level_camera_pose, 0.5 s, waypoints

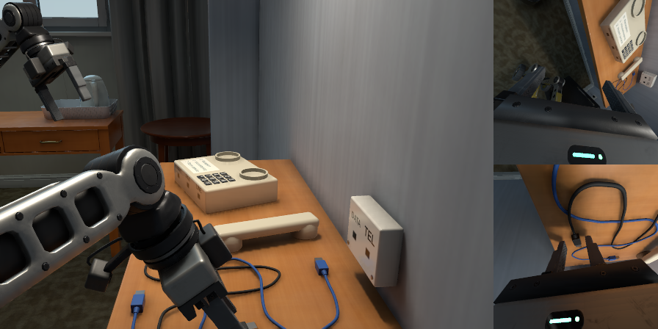R -18 321 416, 47 87 16, -31 0 95, 36. L -388 162 935, 45 88 -16, 75 -46 -47, 110. Base. Camera 347, 0 30 95, 100 0 0
R495580354547587516469500595036 L403541484545588484575454453110 B500500500

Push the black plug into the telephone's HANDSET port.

R496583354547587516469500595000
